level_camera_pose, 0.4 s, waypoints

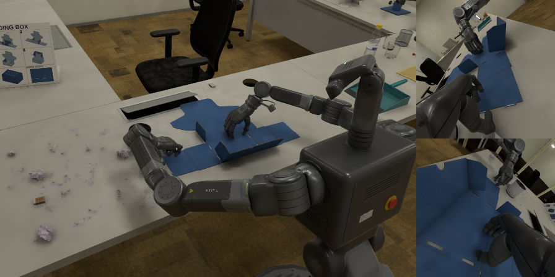R 183 946 1254, -1 100 0, -90 -1 -44, 43, tips 15 16 124, 21 74 125, 4 76 125, -12 77 122, -28 79 109. L -96 954 1069, 11 99 11, -72 16 -67, 30, tips 15 -16 107, 16 -78 108, 6 -44 74, -10 -40 66, -21 -39 60. Base. Camera 963, 3 61 79, 100 -6 0
R546737564499600500410499456043t500500500i500500500m500500500r500500500l500500500 L476738517511599511428516433030t500500500i500500500m500500500r500500500l500500500 B500500500

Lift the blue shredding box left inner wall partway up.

R546740563500600500410500456041t500504500i500501501m500500501 L479741519511599511428516432030t500501500i500501500l501500499
